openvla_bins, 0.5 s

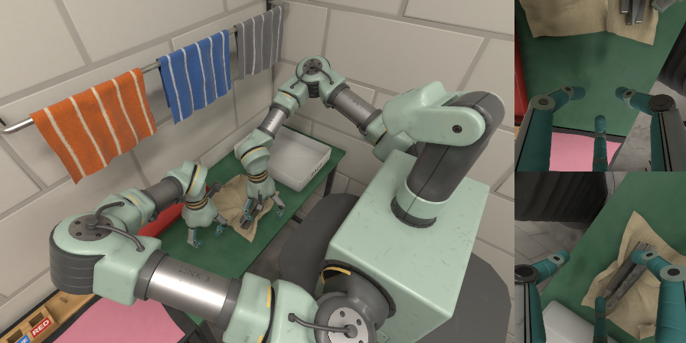R 26 126 916, 16 74 66, -85 -24 47, 96, tips 0 -56 147, 48 28 147, -48 28 147. L -151 182 815, 3 70 72, 100 -6 2, 50, tips 0 33 146, 28 -16 147, -28 -16 147. Base. Camera 1625, -3 -70 -72

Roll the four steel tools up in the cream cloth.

128 136 134 123 128 120 172 128 128 128 128 128 128 128 128 128 120 134 115 127 88 86 89 128 128 128 128 128 128 128 128 128 128 128 128
